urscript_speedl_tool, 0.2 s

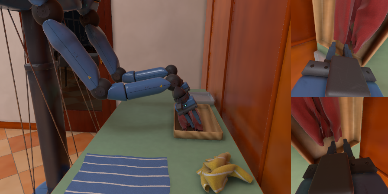R 234 409 921, 50 86 -6, 85 -51 -11, 26. L 260 410 1220, 50 86 -6, -86 50 12, 26. Base. Camera 468, 0 29 96, 100 1 0

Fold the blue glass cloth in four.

speedl(in_tool([-0.002, 0.003, -0.051, 0.16, -0.01, -0.01]), a=5) # right
rq_move(168) # right
speedl(in_tool([-0.008, -0.003, -0.052, -0.13, -0.02, 0.01]), a=5) # left
rq_move(167) # left
set_base([0.000, 0.000, 0.00])
